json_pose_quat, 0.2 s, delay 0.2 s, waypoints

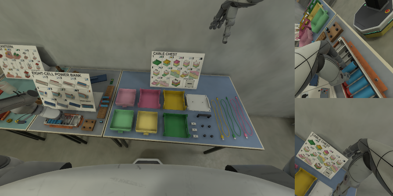R 630 -292 557, 0 0 -100, 100 0 0, 104, tips 9 -10 133, 25 112 135, 7 113 135, -11 113 131. L 454 634 34, 21 15 -97, 7 98 17, 5, tips 16 -35 134, 17 -64 135, 7 -48 68, -11 -47 60. Base. Camera 128 2 788, 57 1 -82, 1 -100 0
{"right": {"position": [0.630, -0.292, 0.557], "rotation": [0.001, -0.707, -0.707, 0.001], "gripper": 0.104, "thumb": [0.009, -0.010, 0.133], "index": [0.025, 0.112, 0.135], "middle": [0.007, 0.113, 0.135], "ring": [-0.011, 0.113, 0.131]}, "left": {"position": [0.454, 0.634, 0.034], "rotation": [0.103, 0.042, 0.990, 0.082], "gripper": 0.005, "thumb": [0.016, -0.035, 0.134], "index": [0.017, -0.064, 0.135], "middle": [0.007, -0.048, 0.068], "ring": [-0.011, -0.047, 0.060]}, "base": [0.000, 0.000, 0.000]}

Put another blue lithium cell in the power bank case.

{"right": {"rotation": [0.001, -0.707, -0.707, 0.000]}, "left": {"position": [0.454, 0.634, 0.033], "rotation": [0.100, 0.043, 0.991, 0.082], "gripper": 0.007, "thumb": [0.016, -0.034, 0.134], "index": [0.017, -0.065, 0.135]}}
